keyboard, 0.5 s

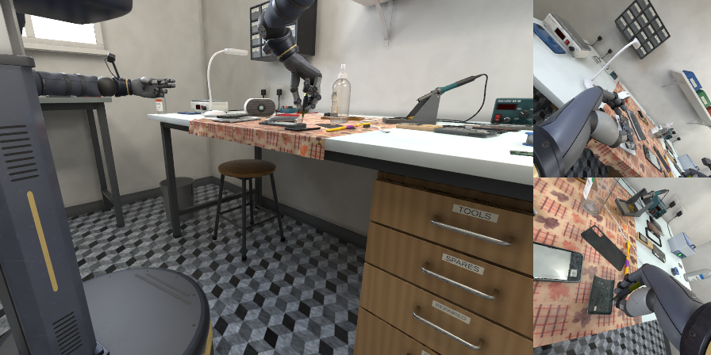R 103 31 782, -4 99 -12, 97 7 24, 4, tips 15 38 124, 24 58 126, 6 55 125, -10 42 58, -22 41 53. L -382 -48 1110, 97 0 -24, -24 0 -97, 35, tips 15 -22 124, 24 -72 125, 6 -72 125, -10 -40 66, -22 -39 59. Base. Camera 856, 0 29 96, 100 0 0

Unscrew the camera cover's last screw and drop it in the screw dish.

R> a10 r8 w21 i1 l2 x4 thumb 0 -4 1 index 0 3 1 middle 0 1 1 ring 1 0 0 little 0 0 1 L> x1
